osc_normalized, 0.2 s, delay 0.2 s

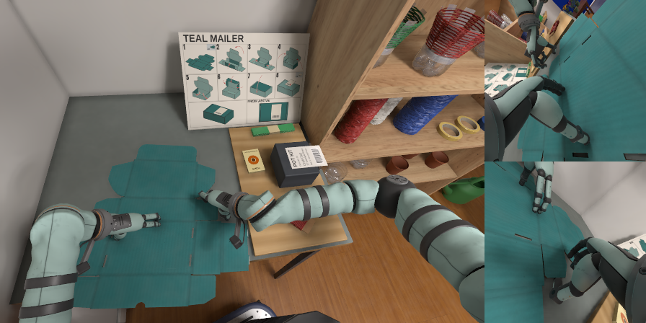R 478 -29 13, 16 8 -98, 87 46 18, 30, tips 13 10 91, 13 69 91, 5 37 62. L 498 171 12, 15 -2 -99, 0 100 -2, 81, tips 13 12 102, 18 -89 104, 3 -89 105. Base. Camera 230 78 654, 47 -32 -82, -43 -90 11

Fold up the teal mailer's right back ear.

[0.013, 0.022, -0.008, 0.000, 0.000, 0.000, 0.25, 0.000, 0.000, 0.000, 0.000, 0.000, 0.000, 0.000, 0.000, 0.000, 0.000, 0.000, 0.000, 0.000, 0.000, 0.000, -1.00, 0.001, -0.012, 0.004, 0.004, 0.001, 0.004, 0.006, -0.008, 0.005, 0.000, 0.000, 0.000]
